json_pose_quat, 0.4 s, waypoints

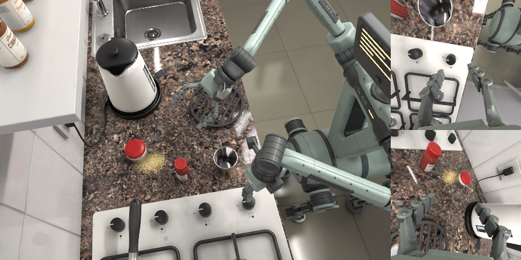R 709 -34 138, 74 19 -65, 60 -61 51, 99. L 550 246 136, 0 0 -100, -93 -37 0, 60. Camera 700 476 940, -1 -49 -87, -99 15 -7
{"right": {"position": [0.709, -0.034, 0.138], "rotation": [0.103, 0.799, 0.429, 0.408], "gripper": 0.099}, "left": {"position": [0.550, 0.246, 0.136], "rotation": [0.001, 0.828, -0.561, -0.001], "gripper": 0.060}}

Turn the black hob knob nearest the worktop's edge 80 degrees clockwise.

{"right": {"position": [0.787, -0.013, 0.093], "rotation": [-0.013, 0.830, 0.191, 0.524]}, "left": {"position": [0.565, 0.248, 0.098], "rotation": [-0.001, 0.938, -0.346, 0.003]}}
